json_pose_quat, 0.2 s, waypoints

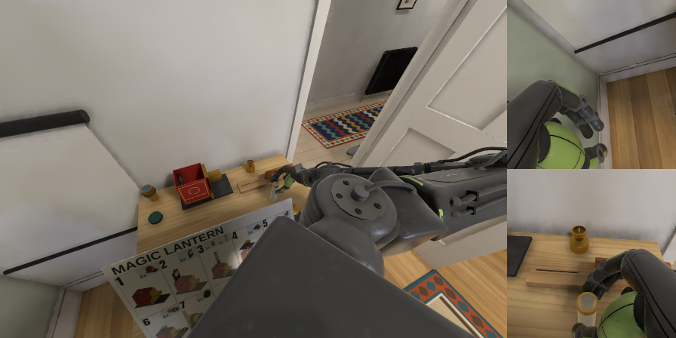R 253 -448 877, 38 39 -84, 71 -70 -1, 35, tips 15 21 125, 24 72 125, 7 70 126, -10 40 66, -22 39 60. L 444 427 985, -17 1 -98, -98 9 17, 13, tips 15 -33 124, 24 -61 125, 6 -60 125, -10 -40 66, -22 -39 60. Base. Head -52 47. Camera 82 -76 1414, 41 -53 -74, -79 -61 0
{"right": {"position": [0.253, -0.448, 0.877], "rotation": [0.112, -0.884, -0.371, -0.260], "gripper": 0.035, "thumb": [0.015, 0.021, 0.125], "index": [0.024, 0.072, 0.125], "middle": [0.007, 0.070, 0.126], "ring": [-0.010, 0.040, 0.066], "little": [-0.022, 0.039, 0.060]}, "left": {"position": [0.444, 0.427, 0.985], "rotation": [0.061, 0.670, -0.737, -0.062], "gripper": 0.013, "thumb": [0.015, -0.033, 0.124], "index": [0.024, -0.061, 0.125], "middle": [0.006, -0.060, 0.125], "ring": [-0.010, -0.040, 0.066], "little": [-0.022, -0.039, 0.060]}, "base": [0.000, 0.000, 0.000], "head": [-0.915, 0.820]}

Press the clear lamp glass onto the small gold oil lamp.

{"right": {"gripper": 0.026, "thumb": [0.015, 0.026, 0.125], "index": [0.023, 0.067, 0.125], "middle": [0.007, 0.064, 0.126], "ring": [-0.010, 0.040, 0.065]}, "left": {"rotation": [0.060, 0.670, -0.737, -0.062], "little": [-0.021, -0.039, 0.060]}}
